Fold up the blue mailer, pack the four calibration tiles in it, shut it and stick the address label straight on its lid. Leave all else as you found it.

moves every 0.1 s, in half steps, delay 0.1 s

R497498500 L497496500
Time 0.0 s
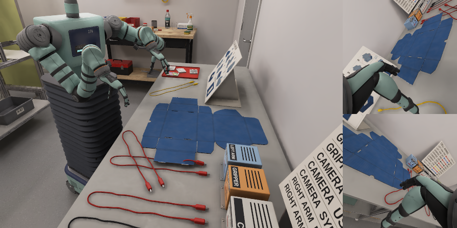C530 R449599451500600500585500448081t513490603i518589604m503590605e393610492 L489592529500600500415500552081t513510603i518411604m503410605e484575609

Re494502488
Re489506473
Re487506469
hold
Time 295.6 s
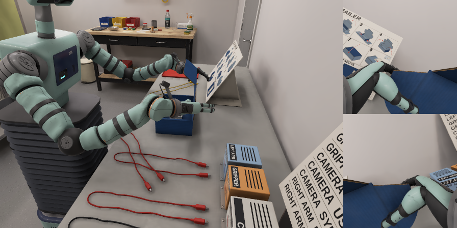C530 R532592430542532585590499456081t512489603i518589604m504590605e425605389 L539592497524531408403500475081t513511603i518412605m503410605e441609555

hold
hold
R499498502
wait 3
L497498497
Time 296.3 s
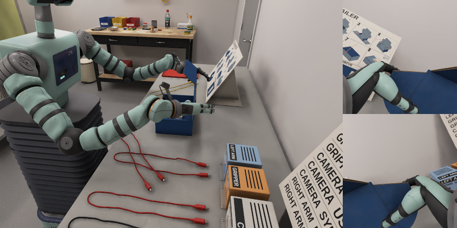C530 R532592430542531585590500456081t512489603i518589604m504590605e424606390 L539591496523530408403500476081t513511603i518412605m503410605e442608556

L495498496
hold
hold
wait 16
R501492511500504500500 L503496484500496500500
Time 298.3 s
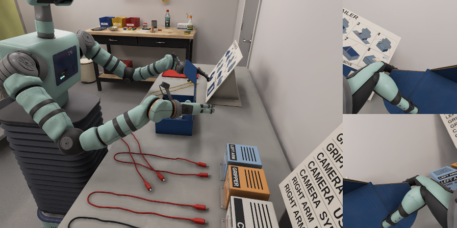C530 R532593430542531585590500456081t512489603i518589604m504590605e424606390 L538592496523530408403500476081t513511603i518412605m503410605e442608556

R504490524500508500500 L505496471500492500500
R506492525500514500500 L504498470500488500500
R504496521500518500500 L502496478500482500500
R501496511500526500500 L499496489500474500500
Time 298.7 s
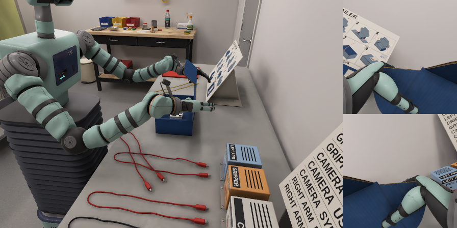C530 R534592434547531583587500451081t512489603i518589604m504590605e425607394 L540592491528530409404500471081t513511603i518412605m503410605e442609550

R500496510498532499500 L496496492502466501500
R494498511498536499500 L491498492503462500500e481522444
R487498510497538500500e493528563 L486498492503462500500e479520452
R482500509497536500500e491520549 L481500495503464500500e481516459
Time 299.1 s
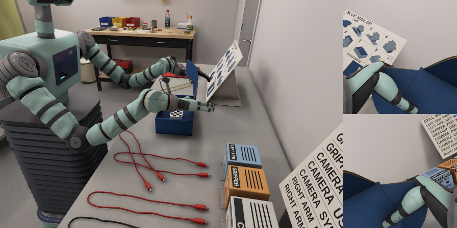C530 R534591433563530571575501433081t512489603i518589604m504590605e424613404 L540592492547530417413499450081t513511603i518412605m503410605e438614542

R481502508497532500500e491516537 L480502496503468500500e481514467
R479502514497530500500e491512531 L478502492501472498500e483512471
R477502520500526500500e493510528 L473502486500474500500e484510475
R476500530500520500500e496508525 L469500478500478500500e489506476
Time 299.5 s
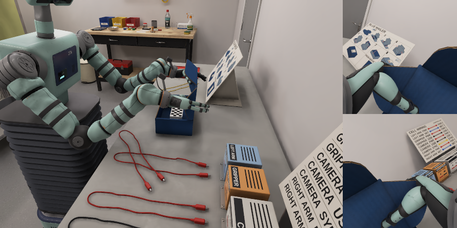C530 R530592434578531554557500418081t512489603i518589604m504590605e421617412 L536592492565530430427500432081t513511603i518412605m503410605e434618535

R479498539498516499500e500504523 L471498469501484498500e493504477
R483498543498514499500e506498521 L476498463503488500500e501498480
R490498544500512500500e511494519 L480498461500490500500e507492482
R497500539500508500500e513490516 L488498464500492500500e508490483
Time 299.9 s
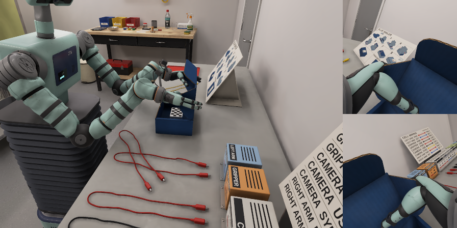C530 R526592440585531544546500411081t512489603i518589604m504590605e420618416 L531592486573531439436500423081t513511603i518412605m503410605e432619531

R498498524499502502500t500503501i500494501m500497500e513490497 L495496478t500494502i500503501m500503500e511490499
R494492479495480503500t500505501m500495500e504488431 L496492520504520501500i500504501m500505500e520492565
R487486443487458503500i500497501e492480373 L498486560513542500500i500501500e523488624
R480480442469458506500t500503501i500498501m500501500e494466374 L492478561533540501500i500499500m500499500e525472623
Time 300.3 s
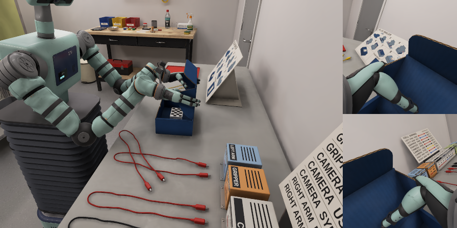C530 R525592443583532545548499412081t512492604i518585605m504587605e422616412 L530592484572531438434501425081t513507604i518414605m503413605e434617535

R477476456453470511500t500506501i500496501m500499500e503452400 L487476548551530500500t500493501i500501500m501500500
R476474463444476512500t500501500i500499500m500498500 L485474541557526500500t500499500i500498500m500502500
R476474466442476512500t500503501i500499500m500499500 L483474540558524498500t500498500i500499500m500501500
R479474465441478509500t500506501i500497501m500498500 L487476538558522495500t500491501i500505501m500504500
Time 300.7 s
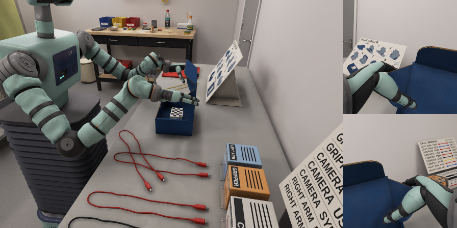C530 R520588433568553551569479430073t512497605i518581606m504585605e422608389 L527588495555553436418522447074t513502605i518416606m504414605e440610557

R482476468442480502500t500499500i500501500 L490476535557518490500t500502500i500502500m500499500
R488478470441484494500 L494478533558514482500t500495501i500502501m500503500e511452553
R491480472440486488500t500496499 L497480529556512476500t500506499i500498499m500501500e507456549
R498482478441488484500 L502484522554512471500t500499500i500501500
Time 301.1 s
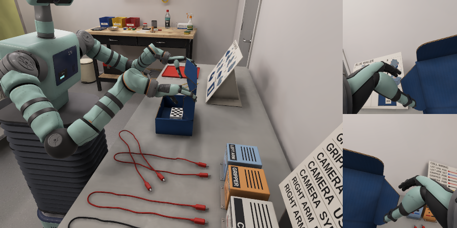C530 R517584425561573531577454456073t512498605i518582606m504583605e422597377 L525585503554573457416547474071t513500606i518418606m503416606e443600569

R505486484443488482500e498462470 L509486515551514472500t500491501i500506501m500503500
R519490495447480480500 L522490502548520469500t500483501i500511502m500506500
R535494505454472481500 L532494489542526470500t500506499i500497499m500499500
R535498510467474484500 L531496484530526475500
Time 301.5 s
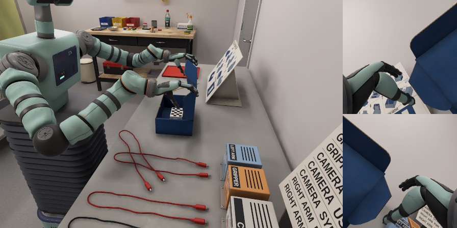C530 R519582421569572506572431491075t512496605i518583606m504583605e421588370 L529582507567572479428569506059t513493607i518423607m503420605e444592577

R527498511479482488500 L524500483518520484500
R514498508488490493500 L512498489509510492500i500497499
L504496495503504497500t500502499
R499496502501498498500
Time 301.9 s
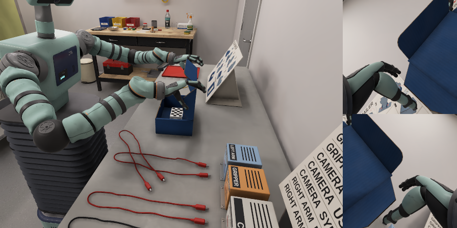C530 R526582423575566502565426515075t512496605i518583606m504583605e423585369 L535582504573566481440575528074t513504605i518417605m503417605e446587578

hold
hold
R497498513 L497498487
R496498525 L494498475
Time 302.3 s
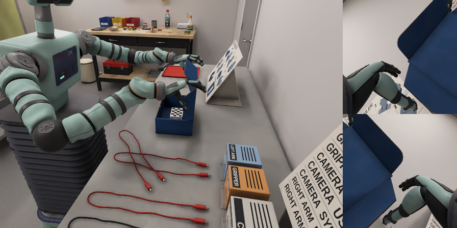C530 R526582423575566503565425515075t512496605i518583606m504583605e423585369 L535582504573566481440575528075t513505605i518417605m503417605e446587578

R496498527500502500500 L494498472
R499498527 L491498472500502500500
R499496530500500500500t501500500 L490498471t501499500
R499498533 L491498470e510504478
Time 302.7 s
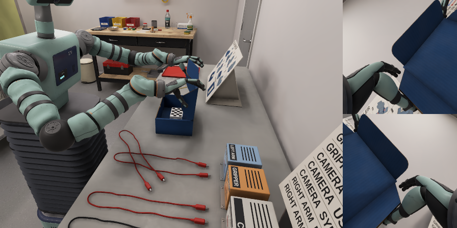C530 R526582428575566502565425514075t512496605i518583606m504583605e425587373 L534582498573566480440575529076t512505604i518417605m503417605e448589574

R497500536500500497500 L489500466500500497500e509508473
R494502536t502500500 L488502467e505514471
R489506530499500494500 L484506472498500496500e500518477
R486508524t502500500i503501500 L481508479501500493500
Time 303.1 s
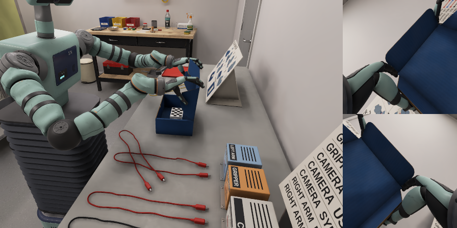C530 R525583435576565503564425514075t512495605i513582606m504583605e427589377 L532583492573565480441576528075t512504604i514418605m503417605e449591569

R481510523496496492500i506501500 L475508483502502491500t502500501i507499501
R477510522494496488500i508500500 L473508483502504488500i509500501
R468510523494496485500i510499500m502500500e485526503 L464510484501504483500i511501501
R463512527492496481500i511498501m502499500e479530501 L459512485505504478500
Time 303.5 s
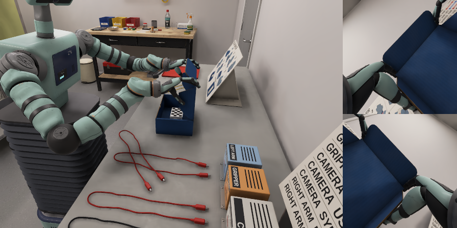C530 R522584436581559502558420512076t512496605i509584604m501584605e425595378 L528584491578559480446580525077t512505605i509416604m501416605e446596569

R459514526491494480500i513498501m501499500 L453516485506504477500t500492501i509506502m502503500
R455518528489494478500i514497502 L450520485505506478500t500485502i508510503m502506500
R453522526489496481500i515497502 L450524485506506479500t501483501i508513503m503507500
R457524525490496484500t502498500i516498503m501501501 L452528487508504481500t501488501i507511503m502505500e466530504
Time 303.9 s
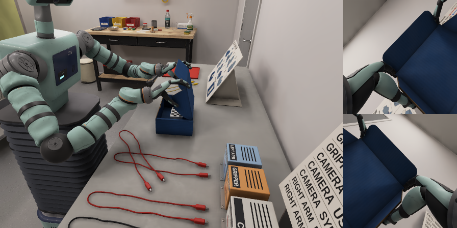C530 R514586437589545501544411512076t512495604i509584603m500584605e417604378 L520586492587545479460589522069t512499606i509416604m501418605e437606570

R458530523489496488500t502497500i517499502m501501500 L456532488507504485500t501498501i507507503m502501501
R460536521488496493500t502497500i519499502m501502500 L458538489508504491500t501510500i507502502m502498501
R461540520i520497502 L458542492t501517497i507497500m502494500
R465542518490496500500t500499500i521496502e475512493 L462542493t502516497
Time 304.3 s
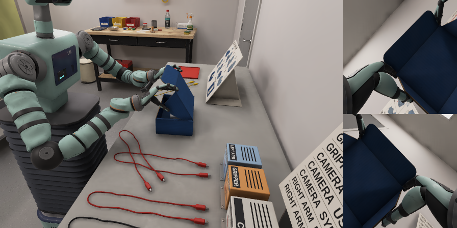C530 R504591438594534500534407514081t513493604i509587604m500585605e407612379 L510591494592533478471593521063t511493607i509416605m501419606e428614571

R475536516t499500500i521495502m502500500 L472536490508502499500t502513497i509499501
R480526515490496500500i521493502m502500500 L478526492510502498500t501506499i510502502
R478514508t499501500i520493502m502500500 L478510498t500501500i511503502
R476504504i520494501 L478500502508502499500i513504502
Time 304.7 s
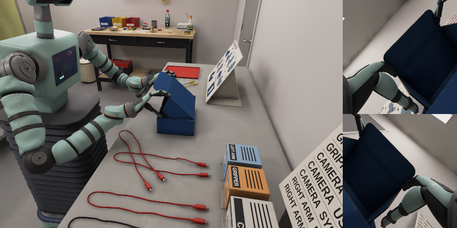C530 R498598438595533501532406514081t513492604i513587605m502586605e401615378 L504598495592532478473594521081t513509604i509412603m501414605e421618573

R483498505i518494500 L483496499t500499500i514502502m502499500
Ri514495500 L491496495m502499500e509490505
Li512500501
Ri510500499 Li512499500
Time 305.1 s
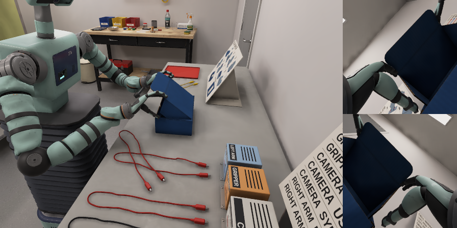C530 R495598437595533501532407515078t513493604i524581606m503586605e398615376 L502598497592532478473594522080t513507604i513416606m503414605e419618576

Ri508501499 Li513498500
Ri508502499
R497502507i507503499 L496498492i514497499
R489494488i506503499 L491492511i514497499
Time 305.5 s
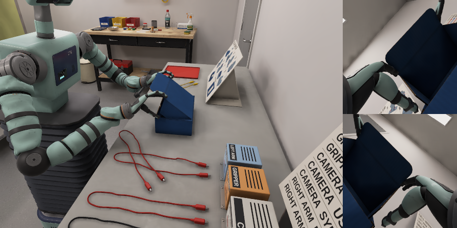C530 R495598437595533501532407516079t513493604i524582606m503586605e398615376 L502598497592532478473594522080t513508604i515417606m504414605e419617576

R483488473495500503500t500505500i500500499m500497500 L489482527506500505500t500499501i514497499m500501500
R489492476504502514500t500510500i493494499m500491500 L500462526506496525500i510499498e527462530
R498500486516502525500t500513500i490502499m500488500 L513450513506492546500i498500500e564446513
R506504492522500530500t500511500m500488500 L517448504509492559500i492500500e580442493
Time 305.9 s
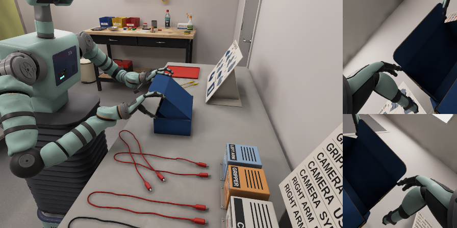C530 R493597433593537502537408515072t513498604i524582606m503583605e395613372 L501595501589540479465591523080t513507604i529414605m504415605e420613581

R508504493523500532500t500504500i497495500m500499500 L517450501508492563500i490500501e586442477
R505506494523500532500t500507500i499486501m500499500 L516450500505494563500e585442461
R503506493525500530500t500502500i500494500m500497500 L514448498505494563500i495501500e585440448
R505504494525502530500i500495500 L514448498507492562500e580432442
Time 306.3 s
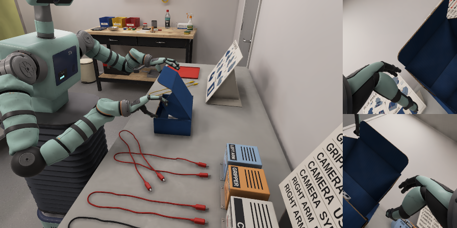C530 R494600431580559512559420497054t513509604i518575606m503575605e399610371 L506584502560579487424561524079t513506604i520414606m504415605e442598574

R505504494523502532500i500496500 L517452498508492563500e575422442
R505506494523500532500i500495500 L518456497507492562500e567412446
R506506492523500532500t500503500i500499500m500499500 L516462490507492562500
R507504495523500532500t499500500i500498500e520476491 L513466477507492562500
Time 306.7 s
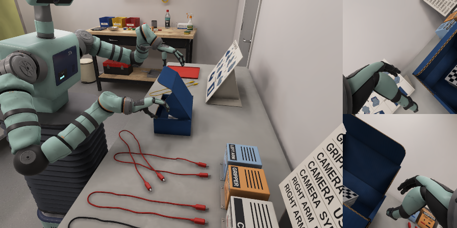C530 R495602430567571522574435485050t513509604i518572605m503571605e402608370 L508576502524597494405525521079t513506604i517415605m504415605e454584565

R505504497523500529500e522476492 L512472463505492561500
R506508505521500528500t500499500 L509482448505492561500
R507508513518500522500 L506492438505492561500
R505506522508500512500 L506496435505492558500
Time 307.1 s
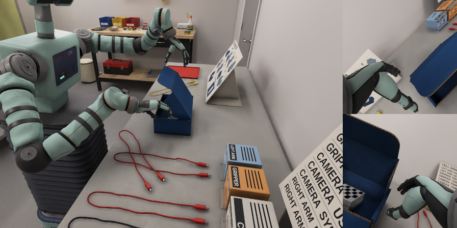C530 R497604431550579535587457475048t512509604i518570605m503570605e406604369 L510571494477597498404478515079t513506604i517415605m504415605e463563551

R500506528502500504500 L503502433504492552500
R499502520 L494510418503496531500
L488516406501498508500
L487516420
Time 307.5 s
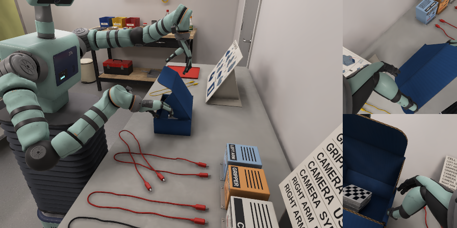C530 R498606435545581538589463474048t513509604i518570605m503570605e409605373 L510571478443582500418443509079t513506604i517415605m504415605e463548526

L489512447
L493508474
hold
hold
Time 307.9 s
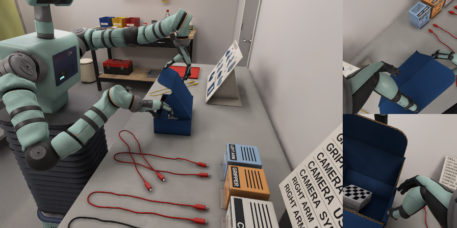C530 R498606435545581538589463474048t513509604i518570605m503570605e409605373 L509574465443582500418443509079t513506604i517415605m504415605e459545513

hold
hold
hold
L495498503
hold
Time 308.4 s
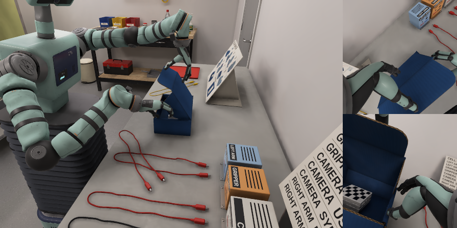C530 R498606435545581538589463474048t513509604i518570605m503570605e409605373 L509574465444583499418444509079t513506604i517415605m504415605e459545513

L492500507
hold
hold
hold
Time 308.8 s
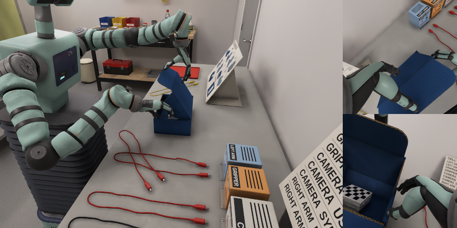C530 R498606435545581538589463474048t513509604i518570605m503570605e409605373 L509575465444583499418444509079t513506604i517415605m504415605e460546514

hold
R492498504 L489496504498500496500
R487498507 L479496506499500492500
L470498512498500483500e515546551
R496498505 L464502512496500479500
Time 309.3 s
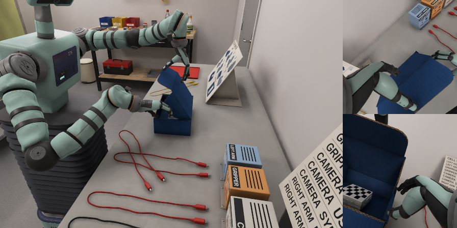C530 R496606435545581538589463474048t513509604i518570605m503570605e409606373 L507574465447585499416447509079t513506604i517415605m504415605e461549518

R497508503 L471504510497500482500
R496516502 L483506505498502486500
R499514502 L497508500499502494500
R503512503t498496501 L506510499500500503500
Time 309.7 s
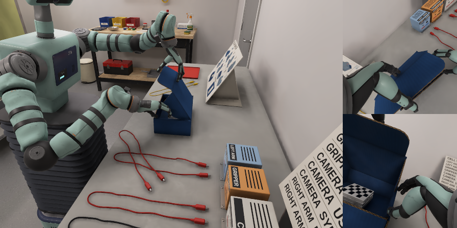C530 R496607436545580538589462474045t514512604i518570605m503570605e407606373 L502576467460591498409460511079t513506604i517415605m504415605e463557528

R505510504t497494501 L503512503498500499500
Rt496493501 L493514505498500486500
Rt494493500 L485518506497500469500
Rt494492500 L479522506494500459500
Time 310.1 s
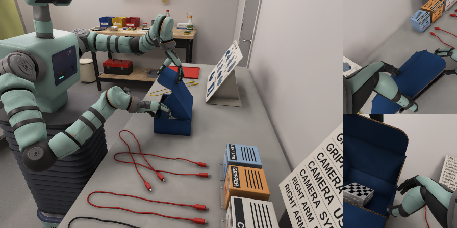C530 R495607435545581539589463474044t516513604i518570605m503570605e408606373 L502579466464593498407464511079t513507604i517415605m504415605e463561530

Rt493491500 L477528507493500451500t499500500
L478536505494500447500e487574536
Rt492490500 L482540503494498444500
Rt492489500 L487544503494500447500i501500500
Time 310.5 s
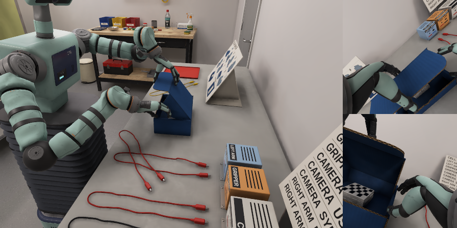C530 R495607436545581539589463474045t515513604i518570605m503570605e408606373 L498585467500600493401500512081t513508604i517415605m504414605e462574539

Rt492488500 L494546501495500455500t500498501
Rt491488499 L503548500495500462500
Rt491487499 L510544500497500475500t500497501m499501501
Rt491486499 L518540499499500489500t501495501i499504501m500503500
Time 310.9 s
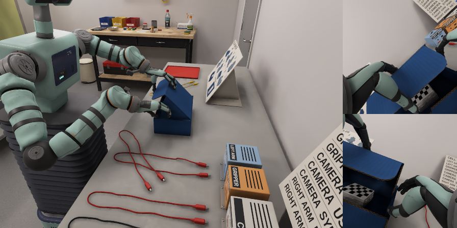C530 R495607436545581539589463474045t515512605i518570605m503570605e408606373 L498594467535593489407536510081t512509604i518414605m504414605e458586545

Rt491486499 L522534498500500500500t500492502i499507502m500505501
Rt491485499 L524528499501500511500
Rt490485499 L527524499503500525500m500504501
Rt490484498 L527522499504500534500e510480488
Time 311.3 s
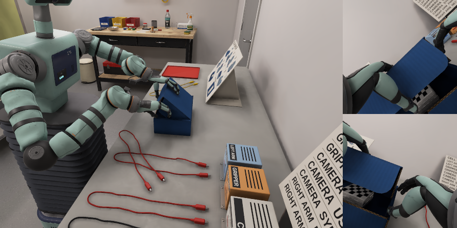C530 R496607436545581539589463474045t514512604i518570605m503570605e408606373 L502601467537592489408538510081t513508604i518413605m504413605e457588546

Rt490483498 L518520499503500525500t500494502
L507520501t500495502i500508502
L499520502i500507502m500505501
Rt490483498 L496518502t500493502i500508502m500506501
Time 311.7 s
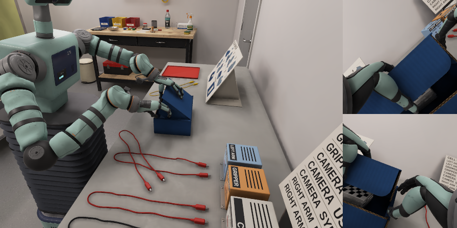C530 R496607436545580539589463474046t513511604i518570605m503570605e408606373 L505604466524597490404525511081t512508604i518413605m504412605e458585545

L496516502m500504501
Rt490483497 L496514502i500506501
L493512502
L493512502m500505500
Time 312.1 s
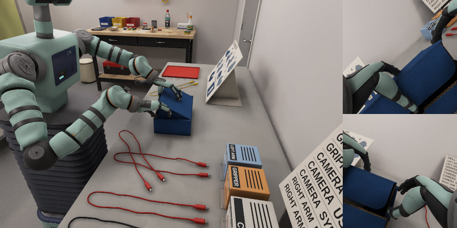C530 R496607436545580539589463474046t513511604i518570605m503570605e408606373 L503606466524597490404525511081t513507604i518414605m504413605e457587545

Rt490483498 L490510502t499495501
Rt490484498 L489508501m500506501
Rt490484498 Lt499496501
Rt490486498 Lt500497501i499507502
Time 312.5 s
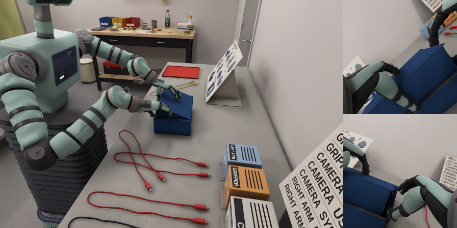C530 R496607436545581539589463474047t513510603i518570605m503570605e408606373 L502608467523597490404524511081t512506604i518413605m504411604e457588546

Rt490485497 Lt500499500i500506501m499506501
Rt491487497 L497502500t501498500m499508501
R500510500t491485497i500503500m500503500 L496502502501500506500t500498501m500506501
R500500497t491486498 L493504502502502514500t500499500i500502500m500502500
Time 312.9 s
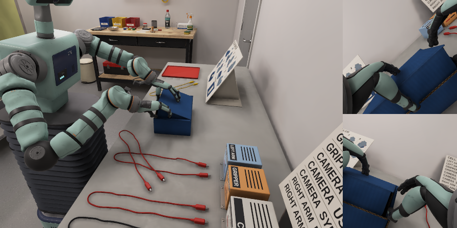C530 R496607436545581539589463474048t513509602i518570605m503570605e408606373 L501608467522597490403523511081t512506604i518414604m504411605e457588546

R496486486t495491501i500497500m500497500 L492506501504504524500i500500501m500501500
R485476455497502500500t502504502i500490500m500490500 L490506500504504527500t500501500i500498500m500499500
R474468420493502502500t505512503i500488500m500488500e461450437 L490508500504502524500t500503500i500498500m501499501
R474470402489502504500i500489500m500489500e452434428 L493510499502500520500t500503499i500498499
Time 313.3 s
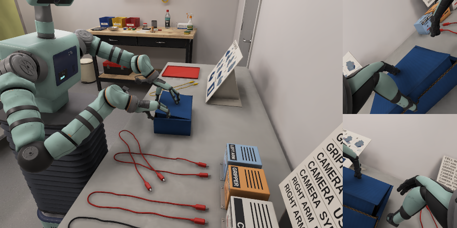C530 R494604429544582537589463473049t509504603i518565606m503566605e406604370 L500609467508599492401509513081t512506604i518412605m503408604e457587545

R480476397488504506500t502510501i500494500m500495500e451432437 L496510499502500514500t500503499i500497499
R488480398488504506500t501509500i500496500m500496500 L497510500
R492482396488502506500t501509500 L499508502500502503500m502504501
R492484396489502507500t501502499i500497499m500497499 L499494502503512500500m502505501
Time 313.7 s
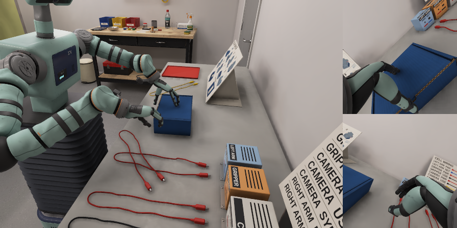C530 R490599406542586529590464475028t512517605i518557606m503558605e395589355 L499610467501600493401502513081t512509604i518410604m503406604e457586544

R490482397491502505500t500501500i500500499m500499500 L502476504503524497500
R490482397489504504500t500502500i500499500 L510458513505536491500
R488482398489504504500t500506499i500498500m500499500 L516452525507546488500t500501500m499500500
R488482398488504506500t500502500i500501501m500501500 L522460536507550485500t501501500i500501500
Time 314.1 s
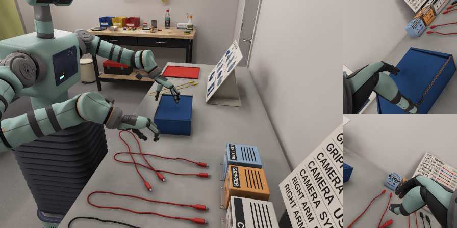C530 R489596382539590521591466476023t513520604i518556605m503556605e384573348 L501605468505600496406506534081t512510603i518410604m505410605e458584547

R490482397488504506500t500501500m500501500 L530472542507552485500t501493501i500504501m499504500
R490484397488502506500i500502500 L536480547507552485500i500506501m499506500
R489484396489502507500 L541482551508552483500t500495501i500509501m500506500
R489484396491504505500 L543482552508552483500t500495500m500506500
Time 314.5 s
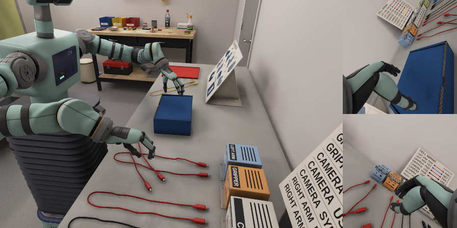C530 R486593358535593513592468477022t513522604i518556605m503557605e377559346 L508599477515599498427512568076t513504604i518415605m503415605e457581558

R489482396489504504500 L541482551508550486500t500495500i500506500m500506500
R489482396488504506500 L531484541506540489500i500506500m500506500
R489484396488504506500 L520486529503528490500t500496500i500506500m500506500
R489484396488502506500 L509492518502514494500t500495500i500506500m500505500
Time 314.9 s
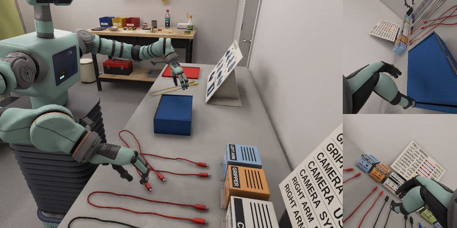C530 R485590335532595506593470477022t513522604i518557605m503557605e375553346 L517596487524597496455514588064t513499605i518424605m503422605e456578565

R489482396488502506500 Lt500495500i500506500m500505500
R488484398488504506500 Lt500495500i500506500m500505500
R489484402488504506500 Lt500496500i500505500m500505500
R493488425 Lt500496500i500505500m500505500
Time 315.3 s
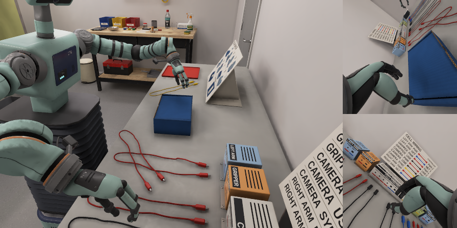C530 R482587311528596498593472478022t513522604i518557605m503557605e380559346 L517595488525597496459514590051t513493605i518431605m504428605e455578566

R494492454493502502500 Lt500496500i500505500m500505500
R495494478 Lt500496500i500505500m500505500
R498494493496502502500 Lt500496500i500505500m500505500
Lt500496500i500505500m500504500
